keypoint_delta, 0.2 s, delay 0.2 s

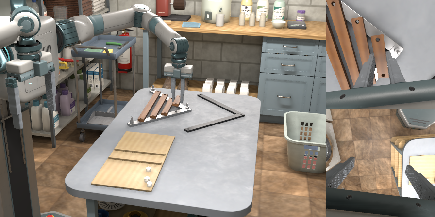R -348 491 1136, 0 100 0, 43 0 90, 128. L 74 758 1949, -1 100 0, 98 1 -20, 27. Base. Camera 815, 0 38 92, 100 -1 0

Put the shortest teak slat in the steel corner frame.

R500500499 L500517502475501507528501496 B500500500
